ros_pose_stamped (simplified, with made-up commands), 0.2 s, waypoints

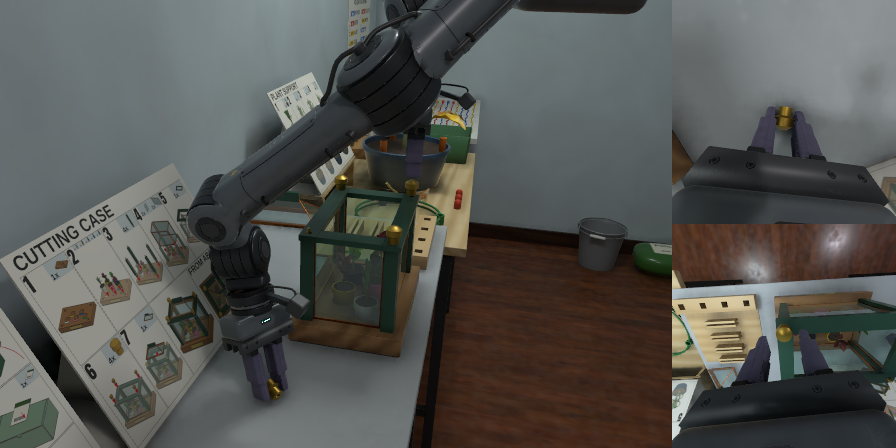R 216 -35 249, 0 1 -100, -1 100 1, 42. L 411 346 11, -22 17 -96, 61 79 0, 25. Base. Camera 244 1056 571, 10 -92 -38, -99 -12 3
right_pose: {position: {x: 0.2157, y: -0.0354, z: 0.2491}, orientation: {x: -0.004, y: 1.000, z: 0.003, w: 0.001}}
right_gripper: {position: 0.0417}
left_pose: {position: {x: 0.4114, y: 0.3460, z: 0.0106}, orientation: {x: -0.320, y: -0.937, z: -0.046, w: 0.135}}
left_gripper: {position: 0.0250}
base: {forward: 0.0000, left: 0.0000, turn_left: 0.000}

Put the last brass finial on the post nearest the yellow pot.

right_pose: {position: {x: 0.2158, y: -0.0353, z: 0.2491}, orientation: {x: 0.001, y: 1.000, z: 0.003, w: 0.001}}
left_pose: {position: {x: 0.4114, y: 0.3467, z: 0.0110}, orientation: {x: -0.317, y: -0.938, z: -0.045, w: 0.134}}
left_gripper: {position: 0.0000}
base: {forward: -0.0001, left: 0.0004, turn_left: 0.000}
